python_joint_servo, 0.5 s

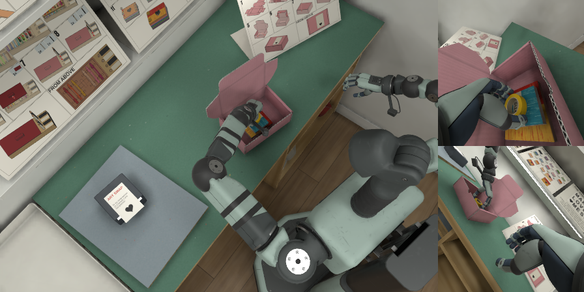R joints 99 126 82 136 33 -11 -101, 351 -367 924, 39 18 -90, 82 38 43, 32, tips 13 17 104, 17 61 105, 4 62 105, -10 62 102. L joints 104 10 61 86 28 -5 -70, 520 -82 842, 1 -2 -100, -44 90 -2, 48, tips 12 -12 104, 17 -77 107, 4 -69 106, -11 -69 102. Torso joints 662. Base. Camera 57 402 2119, 33 -23 -92, -64 -77 -4
right.servo_j([1.735, 2.203, 1.433, 2.369, 0.575, -0.195, -1.764])
right.gripper.move(0.032)
right.move_thumb(0.013, 0.017, 0.104)
right.move_index(0.017, 0.061, 0.105)
right.move_middle(0.004, 0.062, 0.105)
right.move_ring(-0.010, 0.062, 0.102)
left.servo_j([1.823, 0.166, 1.073, 1.497, 0.481, -0.091, -1.227])
left.gripper.move(0.048)
left.move_thumb(0.012, -0.012, 0.104)
left.move_index(0.017, -0.077, 0.107)
left.move_middle(0.004, -0.069, 0.106)
left.move_ring(-0.011, -0.069, 0.102)
torso.move(0.662)
base.move(0.000, 0.000, 0.000)

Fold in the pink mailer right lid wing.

left.servo_j([1.824, 0.165, 1.073, 1.496, 0.481, -0.092, -1.227])
left.gripper.move(0.070)
left.move_thumb(0.012, -0.001, 0.105)
left.move_index(0.017, -0.087, 0.105)
left.move_middle(0.004, -0.079, 0.105)
left.move_ring(-0.011, -0.078, 0.102)
